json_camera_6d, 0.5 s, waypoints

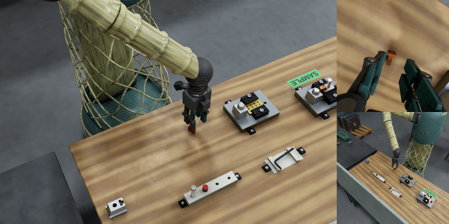R 92 22 1303, 1 61 79, 79 -49 37, 36. Base. Camera 1123, 0 -61 -79
{"arm": {"position": [0.092, 0.022, 1.303], "rotation": [-0.615, -0.620, 0.488, 0.788, -0.493, 0.367], "gripper": 0.036}, "base": [0.000, 0.000, 0.000]}

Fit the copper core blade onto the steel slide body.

{"arm": {"position": [0.087, 0.028, 1.305], "rotation": [-0.619, -0.617, 0.487, 0.786, -0.491, 0.376], "gripper": 0.036}, "base": [0.000, 0.000, 0.000]}
